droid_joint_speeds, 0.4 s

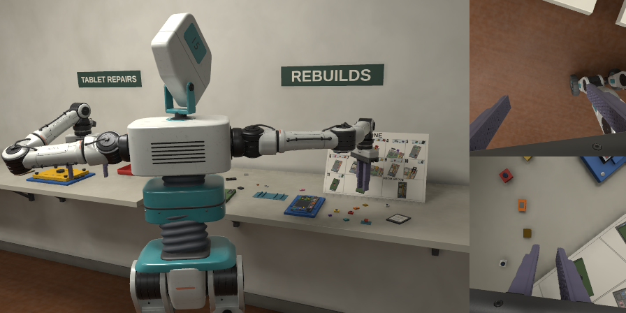R joints 99 94 -99 64 -90 90 -136, 302 -716 69, 0 0 -100, 96 28 0, 29. L joints 135 98 -108 130 103 -114 35, 269 410 179, 0 0 -100, 0 -100 0, 128. Torso joints 389. Base. Camera -1296 -157 616, 97 -1 -24, -2 -100 -4

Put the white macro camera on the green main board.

[-0.03, 0.02, 0.01, -0.14, 0.01, -0.02, -0.11, 0.78, 0.00, 0.00, 0.00, 0.00, 0.00, 0.00, 0.00, 0.00, 0.000, 0.000, 0.000, 0.000]
